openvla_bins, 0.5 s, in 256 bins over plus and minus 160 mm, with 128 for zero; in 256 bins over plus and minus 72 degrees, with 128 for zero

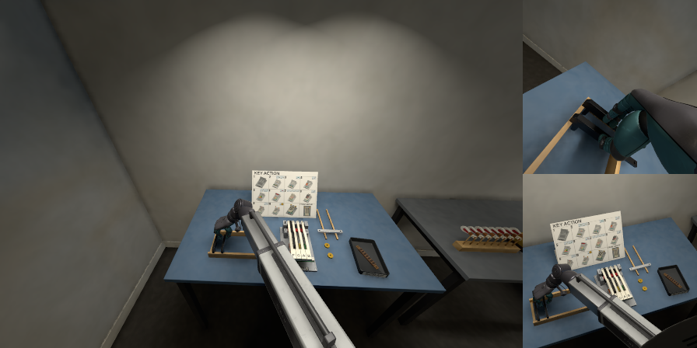R -197 327 912, 0 84 55, -100 -2 3, 20, tips 15 30 122, 24 65 123, 6 65 123, -9 31 78, -18 32 70. Base. Camera 872, 0 -83 -56

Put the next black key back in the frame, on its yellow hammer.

128 143 139 128 127 127 53 128 128 128 128 128 128 128 128 128 128 128 128 128 128 128 128 128 128
